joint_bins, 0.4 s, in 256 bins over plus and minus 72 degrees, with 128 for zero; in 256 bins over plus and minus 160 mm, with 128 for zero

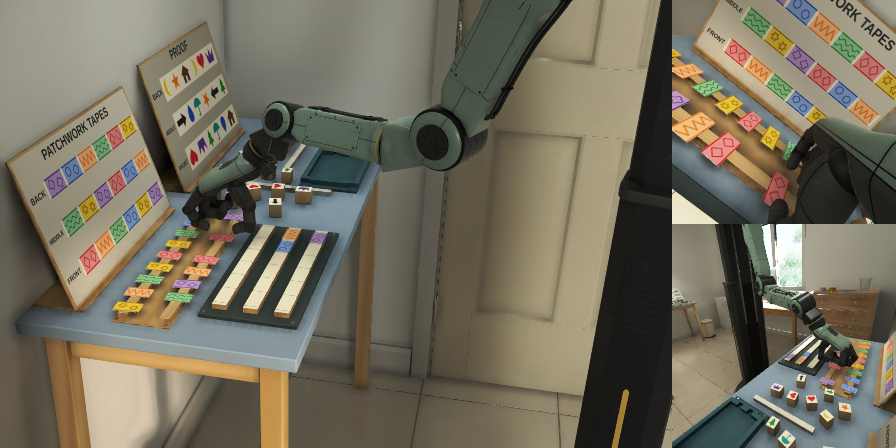R joints 11 16 71 20 -55 -35, 673 -36 822, 1 0 -100, 95 30 1, 27, tips 22 25 129, 22 88 130, 8 53 90, -13 48 79. Torso joints 772. Base. Camera -183 1212 1565, 40 -81 -43, -89 -45 3

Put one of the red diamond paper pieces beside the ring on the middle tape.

128 129 125 129 130 127 60 128 128 128 128 128 128 128 128 128 128 128 128 128 128 128 128
